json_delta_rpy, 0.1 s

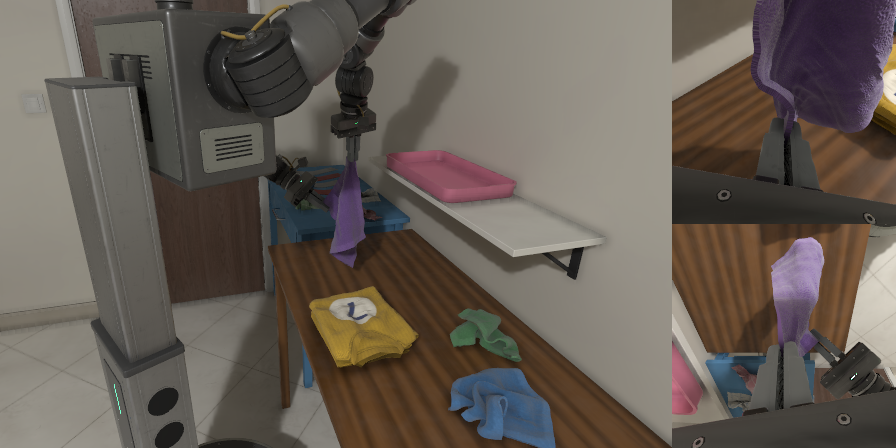R 503 0 420, 18 18 -97, -95 28 -13, 3. L 516 125 236, 43 -74 -52, -90 -29 -32, 3. Base. Camera -319 -829 699, 63 68 -38, 74 -67 1

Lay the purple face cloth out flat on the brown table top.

{"right": {"position": {"x": 0.9, "y": -0.6, "z": -5.3}, "rotation": {"roll": 1.2, "pitch": -1.1, "yaw": 0.0}, "grip": 0.03}, "left": {"position": {"x": 5.6, "y": 6.4, "z": 4.0}, "rotation": {"roll": 2.3, "pitch": -0.3, "yaw": -1.3}}}
